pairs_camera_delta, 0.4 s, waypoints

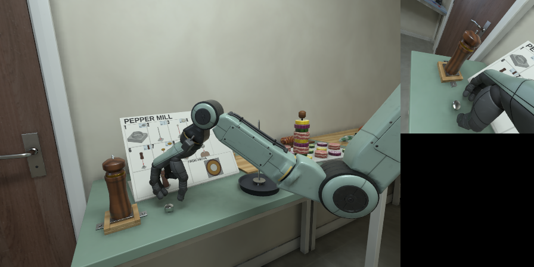R -86 177 574, 6 98 19, -91 -2 42, 43, tips 20 25 149, 31 87 150, 8 86 150, -14 49 80. Base. Camera 325, -6 -98 -19

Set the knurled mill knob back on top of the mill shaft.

position x=-1 y=+2 z=-2 rotation rx=+0.0 ry=+0.0 rz=+0.0 grip=-3 thumb thumb_x=+0 thumb_y=+2 thumb_z=+0 index index_x=+0 index_y=-2 index_z=+0 middle middle_x=+0 middle_y=+0 middle_z=+0 ring ring_x=+0 ring_y=+0 ring_z=-1 | base forward=+0 left=+0 turn_left=+0.0
